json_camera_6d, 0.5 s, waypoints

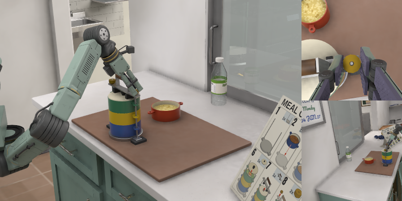R -63 -48 1687, 50 70 52, 46 30 -84, 25. Base. Camera 1819, -3 -93 -36
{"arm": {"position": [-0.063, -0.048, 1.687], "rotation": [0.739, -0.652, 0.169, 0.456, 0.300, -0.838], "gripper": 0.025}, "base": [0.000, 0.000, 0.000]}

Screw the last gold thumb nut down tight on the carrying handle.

{"arm": {"position": [-0.063, -0.047, 1.686], "rotation": [0.741, -0.651, 0.166, 0.452, 0.301, -0.840], "gripper": 0.040}, "base": [0.000, 0.000, 0.000]}
